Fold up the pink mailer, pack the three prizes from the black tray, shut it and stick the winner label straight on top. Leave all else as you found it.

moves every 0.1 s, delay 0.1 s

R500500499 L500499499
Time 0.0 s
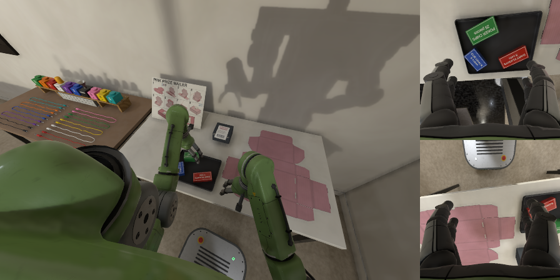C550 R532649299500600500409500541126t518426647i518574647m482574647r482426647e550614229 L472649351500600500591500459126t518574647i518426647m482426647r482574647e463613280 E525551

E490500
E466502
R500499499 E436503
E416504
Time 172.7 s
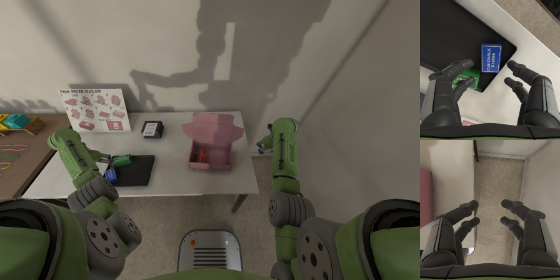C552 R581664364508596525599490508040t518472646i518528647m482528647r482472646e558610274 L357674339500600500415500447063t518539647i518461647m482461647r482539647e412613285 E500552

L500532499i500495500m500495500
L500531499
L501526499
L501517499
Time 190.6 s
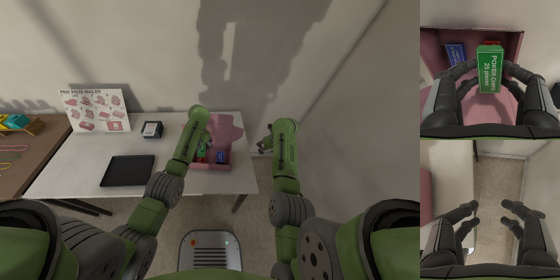C552 R581664364508596525599490508040t518472646i518528647m482528647r482472646e557610273 L492661367500600507400499509039t518527646i518472646m482473646r482527646e466612290 E500552

L529498496
L519498497
L508498498
hold
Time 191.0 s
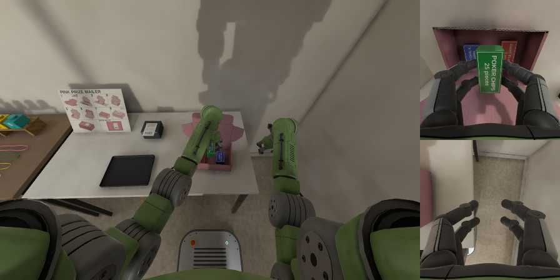C552 R581664364508596525599490508040t518472646i518528647m482528647r482472646e557610273 L503661366500600507400500509039t518527646i518472646m482473646r482527646e471610291 E500552

hold
hold
hold
L498499499
L497499499
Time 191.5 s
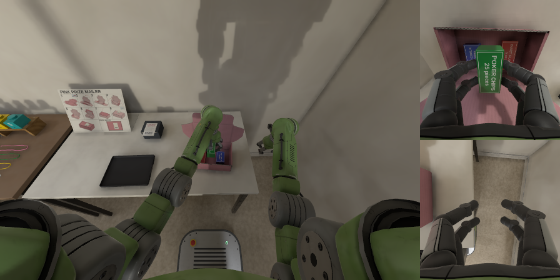C552 R581664364508596525599490508040t518472646i518528647m482528647r482472646e557610273 L503661366501600507400500509039t518527646i518472646m482473646r482527646e472610291 E500552

hold
hold
hold
L499514501
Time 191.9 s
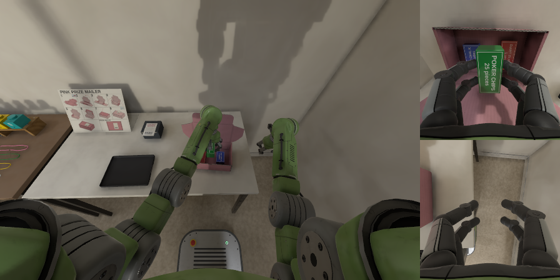C552 R581664364508596525599490508040t518472646i518528647m482528647r482472646e557610273 L502661366501600507400500509039t518527646i518472646m482473646r482527646e471610291 E500552

L499530504
L500541506
L500544507
L500540505
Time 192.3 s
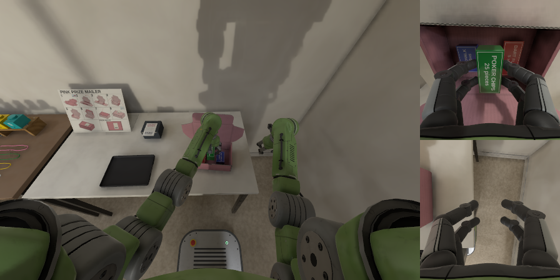C552 R581664364508596525599490508040t518472646i518528647m482528647r482472646e557610273 L503675368501600506400500509039t518527646i518472646m482473646r482527646e472614293 E500552

L500529503
L500514500
L499503499
hold
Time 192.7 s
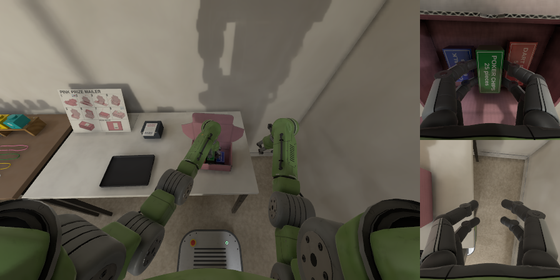C552 R581664364508596525599490508040t518472646i518528647m482528647r482472646e557610273 L503686370501600507400500509039t518527646i518472646m482473646r482527646e472618294 E500552

hold
Rt500502500i500497500m500497500r500502500 L500499499t500493499i500511498m500510498r500490498
Rt500505500i500495500m500495500r500505500 Lt500498499i500504499m500504499r500497499
Ri500495500m500495500 Lt500501500i500499500m500499500r500501500
Rt500504500i500496500m500496500r500504500 Lt500501500i500499500m500499500r500501500
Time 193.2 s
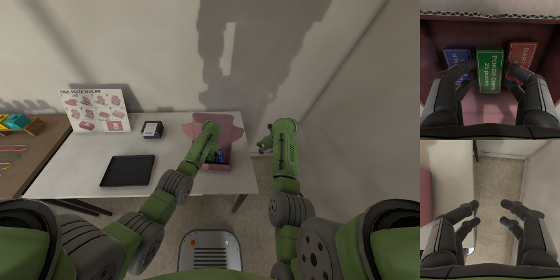C552 R581664364508596525599490508035t518474646i518526647m482526647r482473646e557610273 L503686370501600507400500509040t518527647i518472646m482472646r482528646e472618294 E500552

Rt500503499i500495499m500495499r500504499 Lt500501500i500498500m500498500r500501500
Rt500507498i500489497m500489497r500510497 Lt500502500i500498500m500498500r500502500
Rt500500501i500499500m500499500r500501500 Lt500505500i500495500m500495500r500505500
Rt500498501i500503501m500503501 L499500499i500496500m500496500r500504500
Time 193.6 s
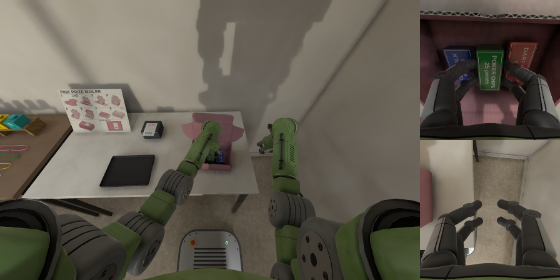C552 R581664364508596525599490508023t518480646i518519646m482519646r482480645e557610273 L503686370501600507400500509044t518529647i518469647m482470647r482530647e472618294 E500552

Rr500496502 Li500498500
hold
R497497499 L499497498
R486489501e497503503 L499482495
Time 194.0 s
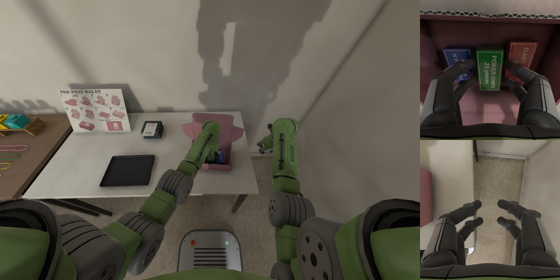C552 R581664364508596525599490508027t518478647i518522647m482522646r482478646e557610273 L503686370501600507400500509051t518534647i518466646m482466647r482534647e472618294 E500552

R473479502500498500500e494505504 L498465492
R461470503501485503500e494507506 L493451490e496492493
R455465504502471505500e496502507 L486445490500501500500
R455464505505462506500e498500508 L471450495499509498500
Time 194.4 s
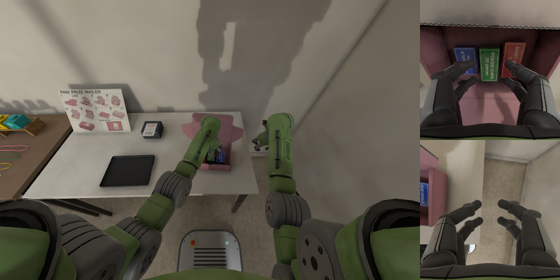C552 R570656365504596527598491518028t518478647i518522647m482522647r482478647e555611274 L502673367501600508400500509051t518534647i518466646m482466647r482534646e471616291 E500552

R458465506508458506500e500499509 L457457502499518495500
R461470505511456506500e502499508 L446467506499526493500
R461470505513456506500e502497508 L442471509500532491500
R462470504516458506500 L441473509501535490500
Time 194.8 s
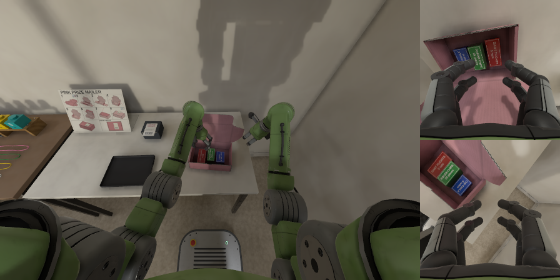C552 R551642368478592532572493569028t518478647i518522647m482522647r482478647e555612277 L486655368509599506406507532052t518534647i518466646m482466647r482534646e462611291 E500552

R461469504519459505500 L442473508503535489500
R458467505522461505500 L446474507504529490500
R456465505522466505500 L452478507504522493500
R457465505516477504500e498500507 L461482505503514496500e480479511
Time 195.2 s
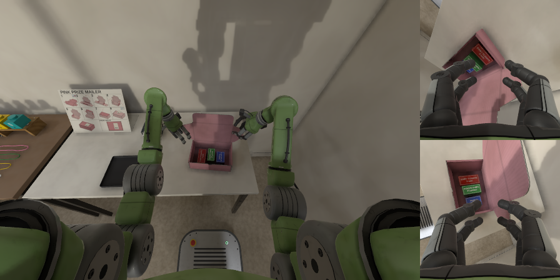C552 R534629370452581534521472594028t518478647i518522647m482522647r482478647e555611280 L462644371527596501435518574052t518534647i518466646m482466647r482534647e449605296 E500552

R461469504508488502500e496499508 L472486503502506498500e486481507
R468474503503495501500 L485492501
R476481502 L496498499500500501500
R487489501
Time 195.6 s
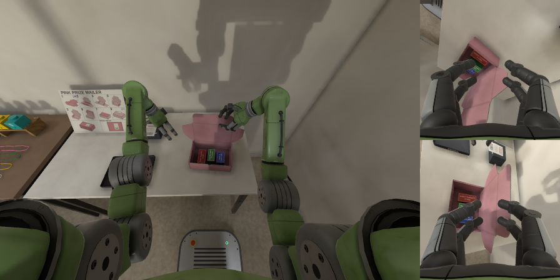C552 R516616373442574534500458591028t518478647i518522647m482522647r482478647e552610285 L449639373532595500446518582052t518534647i518466646m482466647r482534647e442599299 E500552

L501499499
hold
R501499498
hold
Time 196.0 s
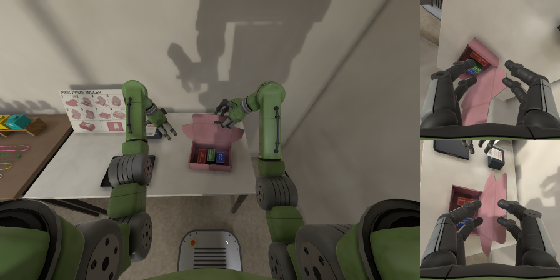C552 R513614373441574534500458591028t518478647i518522647m482522647r482478647e550608286 L449639373531595500446518582052t518534647i518466646m482466647r482534647e442599299 E500552

hold
L501499498
L502499498
hold
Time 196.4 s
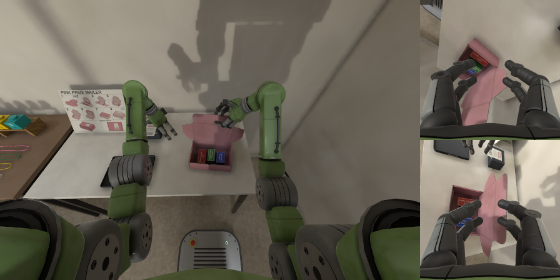C552 R513614373441573534501458591028t518478647i518522647m482522647r482478647e550608286 L449639373531595500446518582052t518534647i518466646m482466647r482534646e443599299 E500552

R501499498
hold
hold
B503503496
B511512486
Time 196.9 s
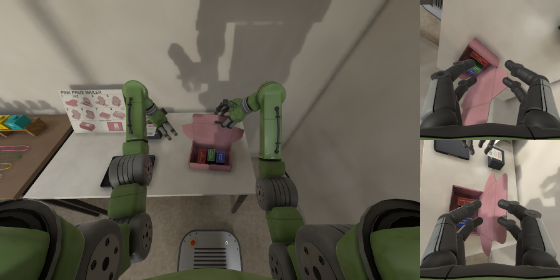C552 R513614373441573534501458591028t518478647i518522647m482522647r482478647e550608286 L449639373531595500446518582052t518534647i518466646m482466647r482534647e443599299 E500552

L500500500 B520521474
B523524469
B519519476
B509509489
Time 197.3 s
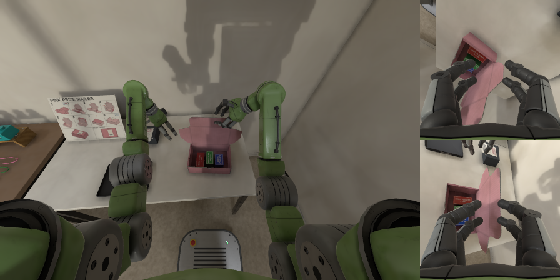C552 R512613374441573534501458591028t518478647i518522647m482522647r482478647e549608287 L449639374531595500446517582052t518534647i518466646m482466647r482534647e442599301 E500552

hold
hold
hold
hold
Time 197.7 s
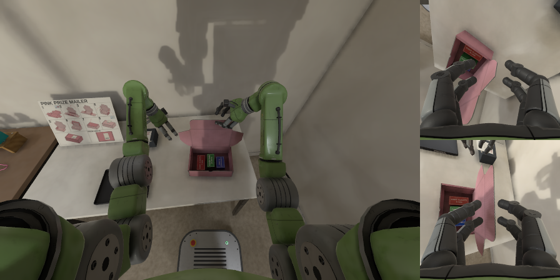C552 R514613372441573534501458591028t518478647i518522647m482522647r482478647e551608284 L450639372531595500446517582052t518534647i518466646m482466647r482534647e444599297 E500552

hold
hold
hold
hold
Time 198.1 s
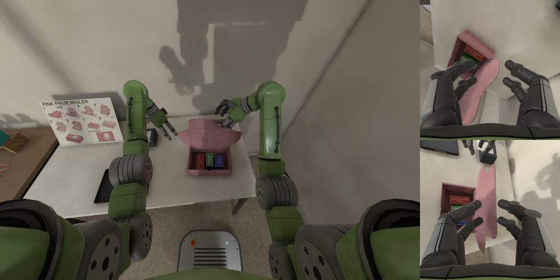C552 R513614373441574534500458591028t518478647i518522647m482522647r482478647e551608286 L449639373531595500446518582052t518534647i518466646m482466647r482534647e443599299 E500552

hold
R492508506
R481520517501501500500
R478525518
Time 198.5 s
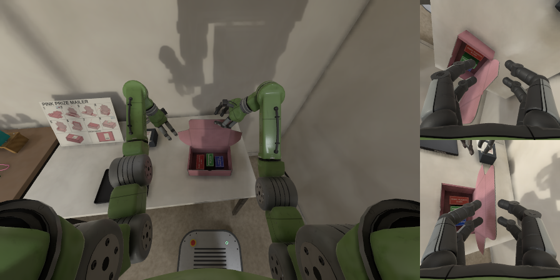C552 R511615375441573534501458591028t518478647i518522647m482522647r482478647e549609287 L449639373531595500446517582052t518534647i518466646m482466647r482534647e442599300 E500552

R481522514 L499501501
R488513506
hold
R501499497
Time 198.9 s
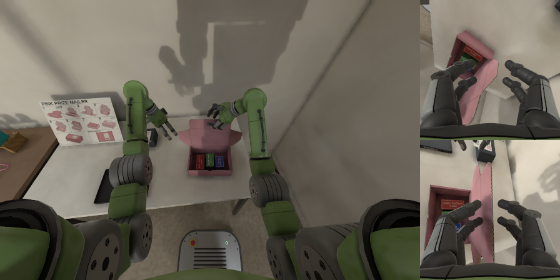C552 R504624380442574535501458591028t518478647i518522647m482522647r482478647e547612288 L449639373531595500446518582052t518534647i518466646m482466647r482534647e443599298 E500552

hold
hold
hold
R500500501
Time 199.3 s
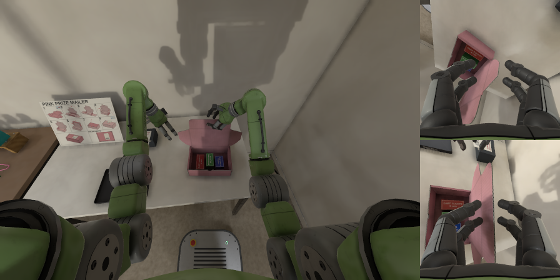C552 R504624380442573535501457590028t518478647i518522647m482522647r482478647e547612289 L449639373531595500446517582052t518534647i518466646m482466647r482534647e443599299 E500552

hold
hold
hold
Rt500505500i500495500m500495500r500505500
